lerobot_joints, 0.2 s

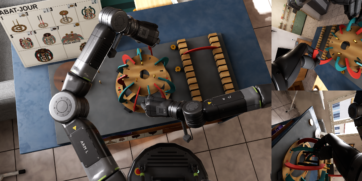R joints 90 15 -105 117 33 -41 20, 364 140 162, 54 19 -82, -18 98 10, 0, tips 15 38 124, 24 53 125, 6 54 125, -10 43 56, -22 41 51. L joints 88 35 -73 67 114 -77 -85, 579 150 268, 32 -11 -94, 32 95 0, 0, tips 15 -41 123, 24 -51 125, 6 -53 125, -10 -43 56, -22 -42 51. Torso joints 323. Base. Camera 138 190 1165, 27 1 -96, 0 -100 -1
{"right_j1.pos": 89.7, "right_j2.pos": 15.0, "right_j3.pos": -104.9, "right_j4.pos": 117.4, "right_j5.pos": 33.2, "right_j6.pos": -40.8, "right_j7.pos": 20.0, "right_grip.pos": 0, "right_thumb_x.pos": 14.9, "right_thumb_y.pos": 38.4, "right_thumb_z.pos": 124.3, "right_index_x.pos": 23.6, "right_index_y.pos": 52.6, "right_index_z.pos": 125.4, "right_middle_x.pos": 5.7, "right_middle_y.pos": 54.0, "right_middle_z.pos": 125.2, "right_ring_x.pos": -10.3, "right_ring_y.pos": 42.8, "right_ring_z.pos": 56.0, "right_little_x.pos": -21.9, "right_little_y.pos": 41.4, "right_little_z.pos": 50.7, "left_j1.pos": 88.1, "left_j2.pos": 35.3, "left_j3.pos": -73.2, "left_j4.pos": 66.9, "left_j5.pos": 114.5, "left_j6.pos": -77.5, "left_j7.pos": -84.8, "left_grip.pos": 0, "left_thumb_x.pos": 15.0, "left_thumb_y.pos": -41.0, "left_thumb_z.pos": 123.4, "left_index_x.pos": 23.5, "left_index_y.pos": -51.4, "left_index_z.pos": 124.9, "left_middle_x.pos": 6.4, "left_middle_y.pos": -53.3, "left_middle_z.pos": 124.7, "left_ring_x.pos": -10.1, "left_ring_y.pos": -42.7, "left_ring_z.pos": 55.8, "left_little_x.pos": -21.9, "left_little_y.pos": -42.0, "left_little_z.pos": 50.8, "t1.pos": 323.3, "forward.pos": 0.0, "left.pos": 0.0, "turn_left.pos": 0.0}

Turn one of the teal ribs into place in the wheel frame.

{"right_j1.pos": 88.6, "right_j2.pos": 15.0, "right_j3.pos": -104.4, "right_j4.pos": 117.7, "right_j5.pos": 31.7, "right_j6.pos": -42.2, "right_j7.pos": 21.0, "right_grip.pos": 0, "right_thumb_x.pos": 17.4, "right_thumb_y.pos": 55.7, "right_thumb_z.pos": 117.9, "right_index_x.pos": 21.5, "right_index_y.pos": 43.2, "right_index_z.pos": 121.5, "right_middle_x.pos": 5.3, "right_middle_y.pos": 46.2, "right_middle_z.pos": 121.3, "right_ring_x.pos": -10.6, "right_ring_y.pos": 42.3, "right_ring_z.pos": 55.7, "right_little_x.pos": -21.3, "right_little_y.pos": 41.0, "right_little_z.pos": 51.6, "left_j1.pos": 88.1, "left_j2.pos": 35.2, "left_j3.pos": -73.2, "left_j4.pos": 66.9, "left_j5.pos": 114.5, "left_j6.pos": -77.5, "left_j7.pos": -84.8, "left_grip.pos": 0, "left_thumb_x.pos": 14.7, "left_thumb_y.pos": -56.0, "left_thumb_z.pos": 117.4, "left_index_x.pos": 23.3, "left_index_y.pos": -49.4, "left_index_z.pos": 124.1, "left_middle_x.pos": 5.1, "left_middle_y.pos": -40.6, "left_middle_z.pos": 117.7, "left_ring_x.pos": -10.3, "left_ring_y.pos": -42.9, "left_ring_z.pos": 55.6, "left_little_x.pos": -21.2, "left_little_y.pos": -41.2, "left_little_z.pos": 51.6, "t1.pos": 323.3, "forward.pos": 0.0, "left.pos": 0.1, "turn_left.pos": 0.0}
